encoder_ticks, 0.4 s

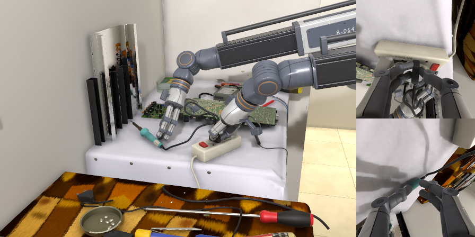R joints 41 76 208 42 -66 -128, 651 -499 32, 58 30 -76, 15 87 47, 13, tips 0 -16 145, 12 15 146, -12 14 146. L joints -40 79 190 28 -51 -137, 546 -359 59, 15 -59 -79, 97 26 -1, 7, tips 0 12 144, 12 -11 145, -12 -12 146. Torso joints 619. Camera 1073 388 489, -44 -81 -38, -87 49 -3
2518,2914,208,2527,1302,594,13,0,-16,145,12,15,146,-12,14,146,1594,2948,190,2365,1472,486,7,0,12,144,12,-11,145,-12,-12,146,619

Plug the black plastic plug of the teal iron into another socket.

2508,2913,221,2526,1309,601,14,0,-16,146,12,15,146,-12,15,146,1593,2948,189,2362,1475,492,0,0,-20,124,12,13,132,-12,13,133,619
